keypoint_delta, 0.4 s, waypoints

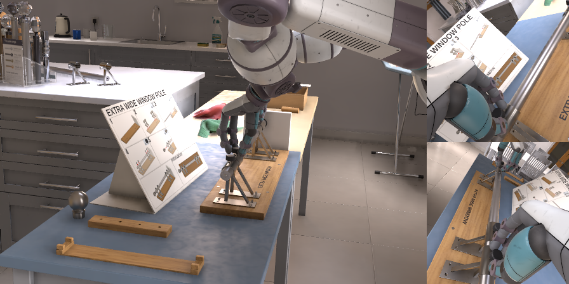R 175 388 1846, -1 100 -5, -44 -5 -90, 13, tips 21 41 153, 33 77 154, 8 73 154. L 76 388 1415, -6 100 3, 69 6 -72, 14, tips 22 -40 153, 34 -74 155, 9 -75 155. Base. Camera 533, 1 26 97, 100 -3 0

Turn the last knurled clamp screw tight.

R507501496490499485484499526t502512497i499495499m500496498 L494501497491499511529501501t500487496i499506498m499507497 B500500500
